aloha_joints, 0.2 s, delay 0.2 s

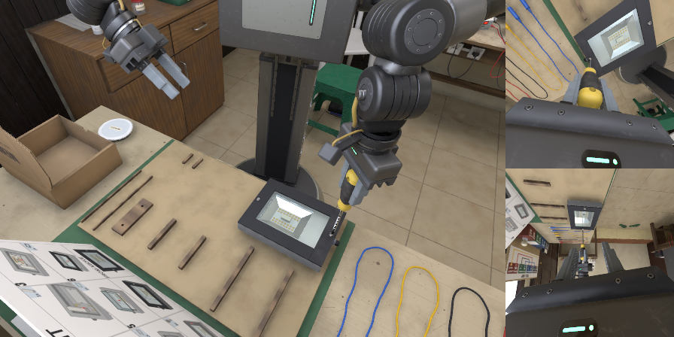R joints 96 53 -80 124 -54 18 77, 463 -137 307, 7 72 -70, -99 -4 -14, 44. L joints 115 28 -118 98 -72 20 -80, 549 239 216, 0 0 -100, -85 -53 0, 32. Torso joints 717. Base. Camera 938 155 651, -65 -18 -74, -29 96 3
[2.012, 0.484, -2.055, 1.705, -1.255, 0.347, -1.398, 0.29, 1.684, 0.922, -1.389, 2.158, -0.937, 0.323, 1.350, 0.40, 0.717, 0.000, 0.000, 0.000]

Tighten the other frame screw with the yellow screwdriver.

[2.011, 0.484, -2.054, 1.706, -1.252, 0.349, -0.457, 0.00, 1.685, 0.922, -1.388, 2.158, -0.937, 0.323, 1.351, 0.40, 0.716, 0.000, 0.000, 0.000]
